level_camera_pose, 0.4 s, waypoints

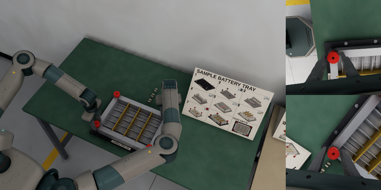R 93 1370 838, 0 100 0, -100 0 -5, 47. L -302 1370 783, 0 100 0, 38 0 92, 47. Base. Camera 1455, -3 81 58, 100 3 0
R523843459500600500400500495047 L424842446500600500538500592047 B500500500

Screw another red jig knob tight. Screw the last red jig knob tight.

R523843460500600500454500411047 L424842446500600500440500580047
